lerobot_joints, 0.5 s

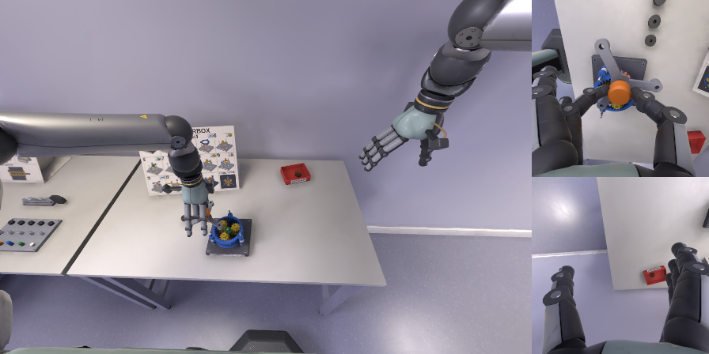R joints 142 41 -138 100 -75 35 47, 528 -326 397, 0 0 -100, 0 100 0, 126, tips 0 -75 145, 23 74 147, 0 74 147, -23 74 147. L joints 102 39 -116 104 -71 6 -27, 507 222 175, -4 1 -100, 100 -1 -4, 25, tips 0 21 145, 23 -85 142, 0 -21 146, -23 -78 145. Torso joints 868. Base. Camera 136 2 744, 68 2 -73, 2 -100 0
{"right_j1.pos": 142.2, "right_j2.pos": 41.1, "right_j3.pos": -138.0, "right_j4.pos": 99.8, "right_j5.pos": -75.3, "right_j6.pos": 34.5, "right_j7.pos": 47.0, "right_grip.pos": 100, "right_thumb_x.pos": 0.0, "right_thumb_y.pos": -75.3, "right_thumb_z.pos": 145.1, "right_index_x.pos": 23.0, "right_index_y.pos": 73.7, "right_index_z.pos": 146.7, "right_middle_x.pos": 0.0, "right_middle_y.pos": 73.7, "right_middle_z.pos": 146.7, "right_ring_x.pos": -23.0, "right_ring_y.pos": 73.7, "right_ring_z.pos": 146.7, "left_j1.pos": 102.3, "left_j2.pos": 39.3, "left_j3.pos": -116.1, "left_j4.pos": 104.2, "left_j5.pos": -71.2, "left_j6.pos": 6.3, "left_j7.pos": -27.1, "left_grip.pos": 20, "left_thumb_x.pos": 0.0, "left_thumb_y.pos": 21.4, "left_thumb_z.pos": 144.6, "left_index_x.pos": 23.0, "left_index_y.pos": -85.2, "left_index_z.pos": 141.7, "left_middle_x.pos": 0.0, "left_middle_y.pos": -21.0, "left_middle_z.pos": 146.1, "left_ring_x.pos": -23.0, "left_ring_y.pos": -77.9, "left_ring_z.pos": 145.1, "t1.pos": 867.7, "forward.pos": 0.0, "left.pos": 0.0, "turn_left.pos": 0.0}

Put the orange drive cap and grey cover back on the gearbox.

{"right_j1.pos": 142.3, "right_j2.pos": 41.1, "right_j3.pos": -138.0, "right_j4.pos": 99.9, "right_j5.pos": -75.4, "right_j6.pos": 34.6, "right_j7.pos": 47.1, "right_grip.pos": 100, "right_thumb_x.pos": 0.0, "right_thumb_y.pos": -75.3, "right_thumb_z.pos": 145.1, "right_index_x.pos": 23.0, "right_index_y.pos": 73.6, "right_index_z.pos": 146.8, "right_middle_x.pos": 0.0, "right_middle_y.pos": 73.6, "right_middle_z.pos": 146.8, "right_ring_x.pos": -23.0, "right_ring_y.pos": 73.6, "right_ring_z.pos": 146.8, "left_j1.pos": 100.6, "left_j2.pos": 31.0, "left_j3.pos": -114.0, "left_j4.pos": 105.3, "left_j5.pos": -70.6, "left_j6.pos": 5.9, "left_j7.pos": -17.5, "left_grip.pos": 8, "left_thumb_x.pos": 0.0, "left_thumb_y.pos": 12.8, "left_thumb_z.pos": 141.6, "left_index_x.pos": 23.0, "left_index_y.pos": -78.1, "left_index_z.pos": 145.4, "left_middle_x.pos": 0.0, "left_middle_y.pos": -6.0, "left_middle_z.pos": 141.1, "left_ring_x.pos": -23.0, "left_ring_y.pos": -77.4, "left_ring_z.pos": 145.1, "t1.pos": 867.2, "forward.pos": 0.1, "left.pos": -0.1, "turn_left.pos": 0.0}
